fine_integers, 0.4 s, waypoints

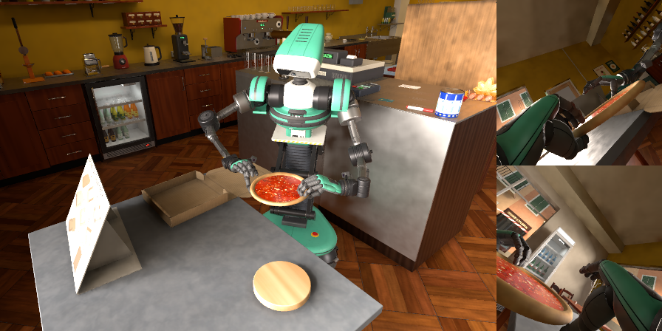R 640 -95 920, 71 55 -45, 35 27 89, 96, tips 15 -10 123, 21 105 124, 4 107 126, -13 107 122, -28 104 102. L 627 101 890, 25 -78 -57, -18 55 -82, 20, tips 15 -30 124, 21 -65 126, 4 -65 124, -13 -64 121, -28 -64 109. Base. Camera 1652 197 1532, -85 -26 -46, -28 96 -3
63966,-9489,92034,10280,21014,12987,9600,1529,-958,12277,2110,10548,12429,386,10663,12557,-1258,10660,12177,-2797,10412,10236,62719,10107,89040,-4110,26366,-13721,1977,1485,-3045,12359,2129,-6509,12552,402,-6534,12435,-1262,-6384,12103,-2797,-6357,10929,0,0,0

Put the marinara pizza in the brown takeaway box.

63923,-9457,92099,10293,21009,12991,9600,1594,-753,12255,2105,10553,12453,390,10645,12536,-1256,10658,12179,-2783,10410,10260,62684,10100,89071,-4111,26386,-13680,484,1522,-3346,12342,2113,-6370,12489,402,-6479,12416,-1259,-6374,12098,-2793,-6353,10931,-5416,-8027,478
